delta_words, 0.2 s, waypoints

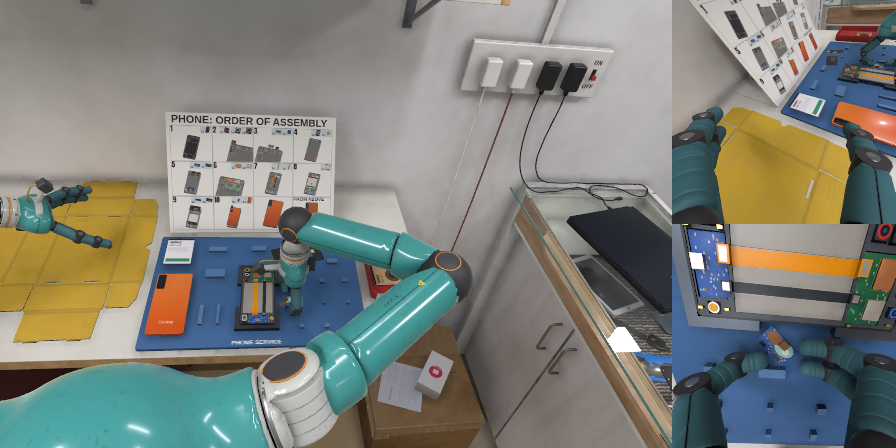R -14 842 692, 0 100 2, -24 -2 97, 29, tips 0 -24 129, 12 23 130, -12 23 130. L -443 694 758, 65 50 57, 56 19 -81, 126, tips 0 75 145, 12 -74 147, -12 -74 147. Base. Camera 849, 7 65 75, 99 -11 0

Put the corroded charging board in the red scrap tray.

R down 3 close 8t500504501i500496500m500496500 L right 0t500500500 B500500500
